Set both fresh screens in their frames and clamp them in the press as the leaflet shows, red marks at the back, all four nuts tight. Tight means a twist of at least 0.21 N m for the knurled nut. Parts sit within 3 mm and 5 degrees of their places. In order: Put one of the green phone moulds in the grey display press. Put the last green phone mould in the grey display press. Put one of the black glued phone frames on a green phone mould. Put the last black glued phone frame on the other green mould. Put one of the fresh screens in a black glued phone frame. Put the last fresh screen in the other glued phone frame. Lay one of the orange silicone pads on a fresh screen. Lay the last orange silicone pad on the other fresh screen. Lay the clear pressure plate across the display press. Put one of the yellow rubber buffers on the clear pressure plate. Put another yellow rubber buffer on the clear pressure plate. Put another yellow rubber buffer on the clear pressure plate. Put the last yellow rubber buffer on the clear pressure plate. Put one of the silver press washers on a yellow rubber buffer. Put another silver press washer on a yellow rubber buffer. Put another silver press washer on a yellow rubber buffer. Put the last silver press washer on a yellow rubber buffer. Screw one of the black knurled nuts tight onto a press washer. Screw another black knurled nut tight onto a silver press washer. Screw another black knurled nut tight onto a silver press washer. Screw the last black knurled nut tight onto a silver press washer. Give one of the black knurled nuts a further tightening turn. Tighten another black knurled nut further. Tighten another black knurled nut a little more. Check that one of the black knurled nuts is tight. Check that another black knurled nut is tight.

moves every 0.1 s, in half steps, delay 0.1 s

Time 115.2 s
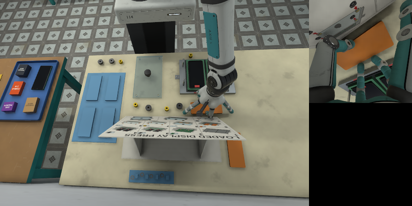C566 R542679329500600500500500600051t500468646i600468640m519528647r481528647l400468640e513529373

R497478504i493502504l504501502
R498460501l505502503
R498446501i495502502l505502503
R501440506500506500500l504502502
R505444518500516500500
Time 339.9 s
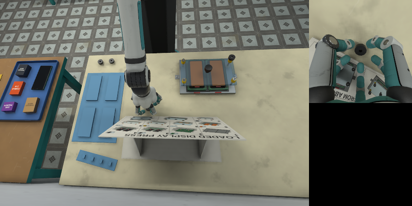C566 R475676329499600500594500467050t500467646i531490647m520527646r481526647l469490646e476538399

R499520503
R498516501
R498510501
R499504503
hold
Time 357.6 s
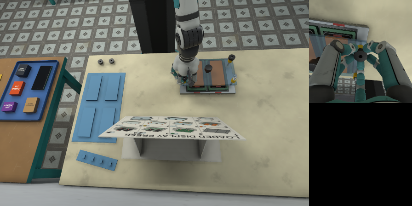C566 R517663358501600501418500557028t500478647i520494646m512518646r488517646l479492646e497519416

R499498503499400498500t500495500i505498500m503503500r497504500l495500500
R498498501499398498500i505497500r497504500
R496498502500396500500
R499498503500396500500i502499500
R499498503499398498500
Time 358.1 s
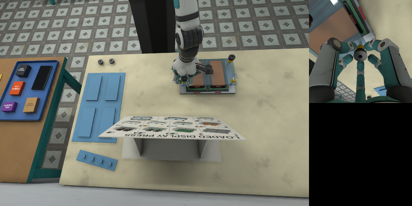C566 R517663358500600501407501464037t500473647i526491646m515521646r485521646l475492646e497519416

R498498501499398498500
R496498502500398500500
R498498501500398500500
R498498501499398498500
R499498503499398498500m501501500
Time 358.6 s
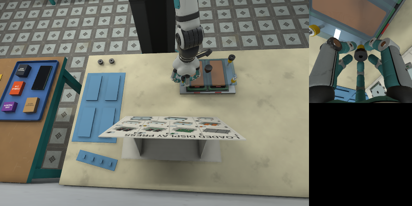C566 R517663358500600501467501406037t500473647i526491646m515521646r485522646l474492647e497519416

R497498504498396501500
R498498501498396501500
R498498501500398500500
R498498501500398500500
R499498503500398500500
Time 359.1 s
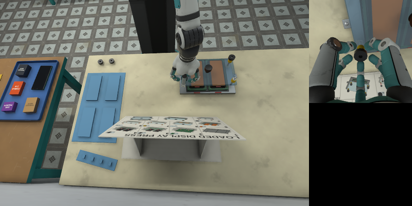C566 R517663358500600500560500420038t500473647i526491646m516522646r485522646l474492647e497519416

R499498503499398498500
R497498504499398498500
R496498502500398500500
R498498501500396500500
R499498503500396500500
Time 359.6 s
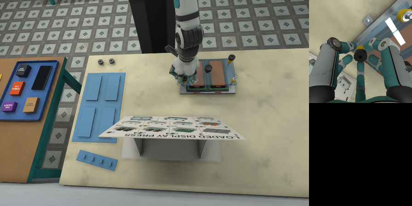C566 R517663358500600500600500504038t500473647i526491646m516522646r485522646l474492647e497519416

R499498503498398501500
R498498501497398499500
R496498502499398498500
R496498502500398500500
R499498503500396500500
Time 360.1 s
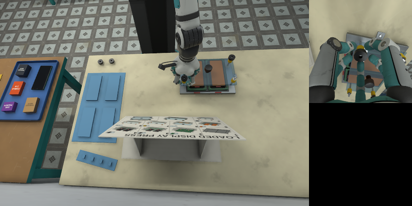C566 R517663358500600500545500590038t500473647i526491646m516522646r485522646l474492647e497519416

R499498503500398500500
R498498501499428498500
R498498501499470498500
hold
hold
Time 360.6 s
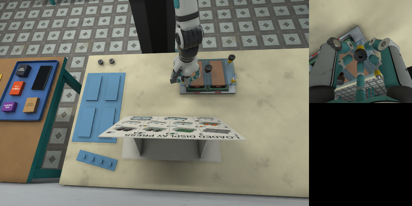C566 R517663358501600500494500600038t500473647i526491646m516522646r485522646l474492647e497519416

Rt500502500i499501500m499499500r501499500l502500500
R497496504t500505500i495502500m497496500r503496500l505501500
Ri492503500m495493500r502497500
Rt500505500i496501500m497497500r502496500l505502500
Rt500505500i496501500m497496500r502496500l505502500
Rt500500499i496501500m498497500l505502500
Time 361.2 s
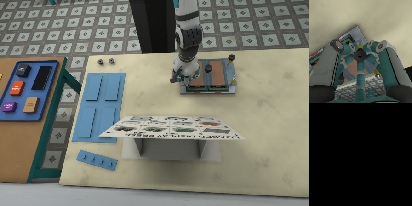C566 R517663358501600500494500600028t500478647i520493646m513518647r487518646l479493647e497519416

R499498503500504500500t500502499i499500500m499499500r501500500l502500499
R499498503500518500500t500506497i493502497m495494496r504495497l508502496
R498498501500540500500t500510496i489504493m492490493r506491494l512504493
R498498501500570500500
R499498503500592500500
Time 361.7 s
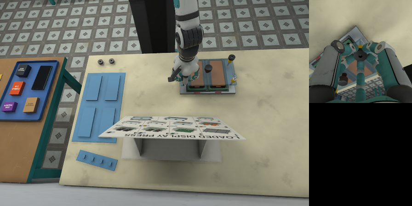C566 R517663358501600500525500597024t500480646i519494646m512517646r489516646l481494646e497519416

R499498503500600500500t500509496i489504494m493490494r505491495l512503494
R497498504500600500500t500511495i487505493m492488492r506489494l514504492
R497498504500600500500t500512494i485505492m491486491r507488493l516505491
R499498503502602499500
R499498503502604499500
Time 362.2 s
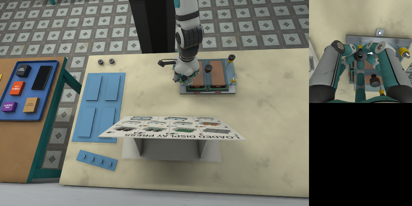C566 R517663358501600500593500536024t500480646i518494646m511516646r489516646l481494646e497519416

R496498502501604502500
R497498504501606502500
R497498504500606500500
R497498504499606498500
R497496504500606500500
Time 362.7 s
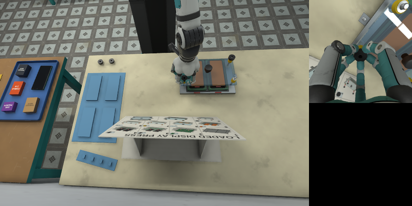C566 R517663358500600500581500442024t500480646i518494646m511516646r489516646l481494646e497519416

R497498504502606499500
R499498503502606499500
R497498504500606500500
R497498504500606500500
R499498503500606500500
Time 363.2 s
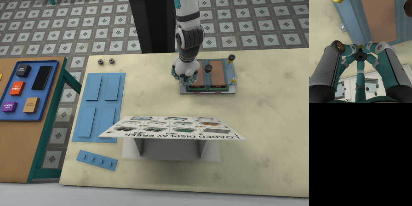C566 R517663358500600500495500400024t500480646i518494646m512517646r489516646l482494646e497519416

R499498503500608500500
R497498504500606500500
R497498504500606500500
R497498504500606500500
R499498503500606500500
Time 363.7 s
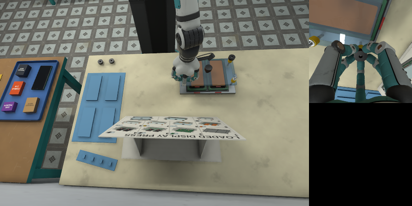C566 R517663358500600501418500443024t500480646i519494646m512517646r489516646l482494646e497519416

R499498503500606500500
R497498504500606500500
R496498502499606498500i485505491m491485490l514505492
R496498502500606500500
R499498503500606500500
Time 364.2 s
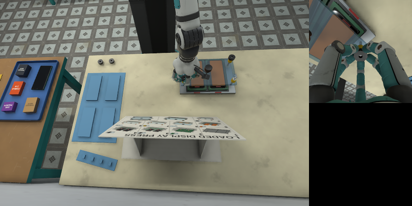C566 R517663358501600500412500547024t500480646i518494646m512516646r489516646l482494646e497519416

R499498503500602500500
R497498504500566500500
R497498504500524500500
R499498503500504500500
hold
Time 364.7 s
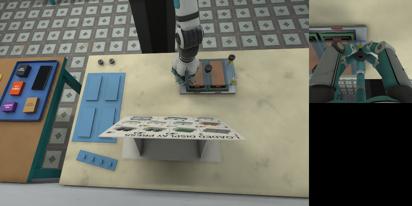C566 R517663358501600500445500584024t500480646i519494646m512516646r489516646l482494646e497519416

Rt500509495i488504493m493488493r505490494l512504494
R496498502500496500500t500503499i495502498m497495498r502496498l505502498
R496496502500490500500t500499500i501500500m500501500r500501500l499500500
R498498501500468500500r500501500
R499498503500440500500m501500500r500501500
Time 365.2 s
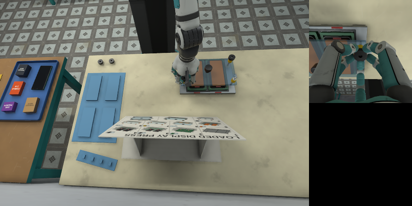C566 R517663358501600500436500577027t500478647i520494646m512518647r488517646l480493647e497519416

R499498503500416500500t500499500i500499500m501500500r500501500l499500500
R496498502499404498500t500497500i502499500m502501500r499502500l498500500
R498498501499398498500t500495500i505497500m504504500r497504500l494499500
R498498501500396500500i505497500
R499498503500396500500m502502500l496499500
